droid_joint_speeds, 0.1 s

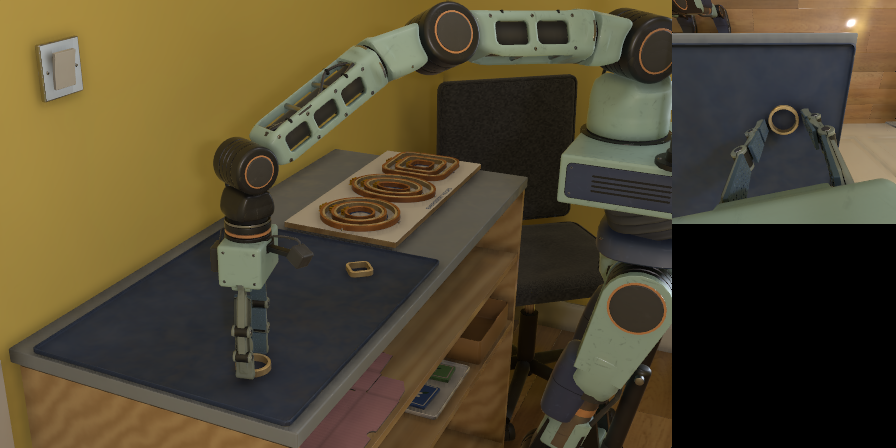R joints -46 79 24 41 -26 63 48, 426 557 32, 0 1 -100, -26 96 1, 60. Torso joints 433. Base. Camera -189 1521 693, 41 -83 -38, -89 -45 0

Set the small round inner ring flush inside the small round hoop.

[0.00, 0.00, 0.00, 0.00, 0.00, 0.00, 0.00, 0.85, 0.000, 0.000, 0.000, 0.00]
